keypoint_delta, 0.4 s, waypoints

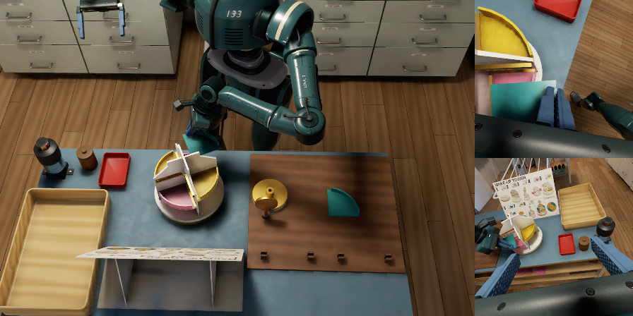R -431 1121 1234, 5 56 -83, -100 2 -5, 110. L -179 1362 1044, -41 91 -2, -8 -1 100, 3. Base. Camera 1527, -2 82 57, 100 2 0

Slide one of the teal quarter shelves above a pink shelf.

R500500500 L500502498501499495500499504
